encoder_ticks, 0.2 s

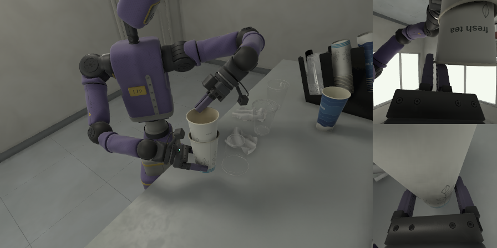R joints 48 7 -60 81 -100 35 -46, 386 177 871, 16 94 -31, 99 -16 4, 56. L joints -28 102 44 109 -36 66 110, 336 184 1039, 12 -75 -65, 99 6 11, 5. Torso joints 308. Camera 868 126 1385, -80 2 -60, 10 99 -11
2596,2127,1369,2971,912,2444,1526,56,1726,3210,2544,3286,1641,2802,3301,5,308

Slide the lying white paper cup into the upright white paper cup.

2594,2127,1372,2969,927,2446,1507,55,1709,3204,2528,3295,1630,2781,3281,6,308
